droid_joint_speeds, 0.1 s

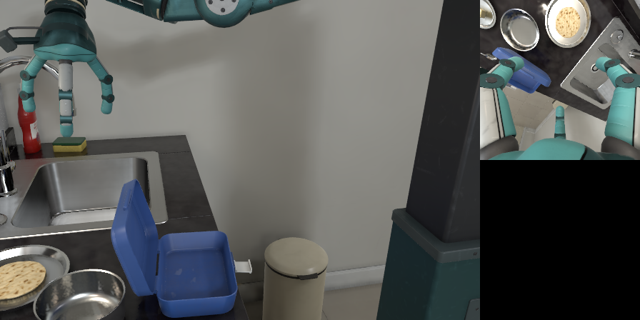R joints -72 66 42 39 -114 79, 208 574 322, 6 11 -99, 99 9 7, 126, tips 0 -72 153, 62 36 153, -62 36 153. Torso joints 801. Camera -542 452 525, 90 -21 -38, -22 -97 2

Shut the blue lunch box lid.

[-0.06, -0.50, 0.74, -0.29, 0.02, -0.59, 0.25, 0.000, 0.010, 0.000, -0.020, -0.012, -0.001, 0.020, -0.012, -0.001, 0.000]
